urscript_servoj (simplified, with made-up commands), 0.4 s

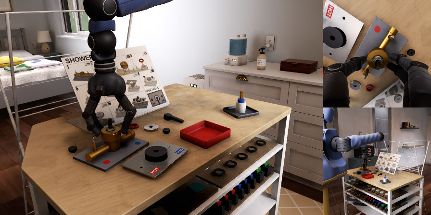R joints 95 7 -106 81 -76 8 139, 786 107 80, 0 0 -100, 91 42 0, 59, tips 0 -42 177, 15 39 178, -15 40 178. Torso joints 740. Camera 233 694 420, 50 -80 -33, -85 -52 -4
servoj([1.6568, 0.1269, -1.8490, 1.4188, -1.3247, 0.1333, 2.4306])
rq_move(157)
set_thumb([0.000, -0.042, 0.177])
set_index([0.015, 0.039, 0.178])
set_middle([-0.015, 0.040, 0.178])
set_torso([0.740])

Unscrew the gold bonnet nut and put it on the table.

servoj([1.6749, 0.1213, -1.8803, 1.4246, -1.2967, 0.1537, 2.4406])
rq_move(173)
set_thumb([0.000, -0.037, 0.177])
set_index([0.015, 0.037, 0.178])
set_middle([-0.015, 0.033, 0.178])
set_torso([0.741])
